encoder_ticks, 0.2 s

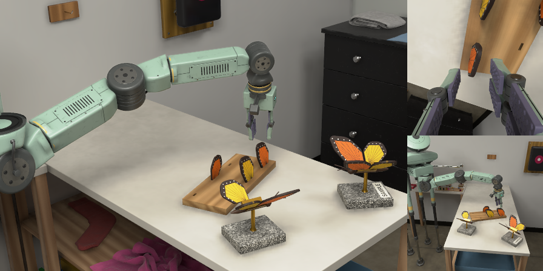R joints -36 110 114 36 72 88 119, 893 286 142, 6 23 -97, -91 42 4, 36. Torso joints 618. Camera 534 -1388 852, 11 92 -39, 99 -13 -4
1635,3297,3343,2459,2872,3054,3400,36,618

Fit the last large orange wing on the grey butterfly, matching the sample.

1605,3295,3330,2481,2885,2996,3487,36,618
